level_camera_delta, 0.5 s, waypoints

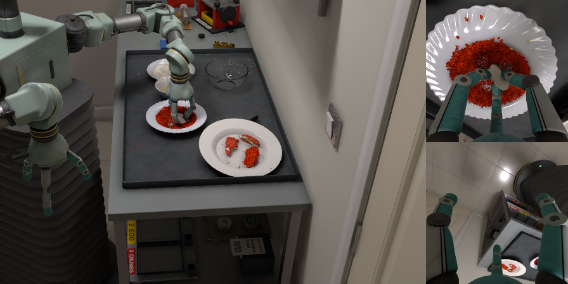R -348 879 1016, 0 100 0, -6 0 100, 142, tips 0 -82 147, 71 41 147, -71 41 147. L -80 1082 1633, 0 100 0, 99 0 16, 18, tips 0 16 148, 15 -9 147, -15 -10 147. Base. Camera 1108, 2 59 81, 100 -3 0

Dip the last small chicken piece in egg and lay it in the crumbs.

R500500500t500499500 L497501500500500500525t500513499i510495499m490496499 B500500500
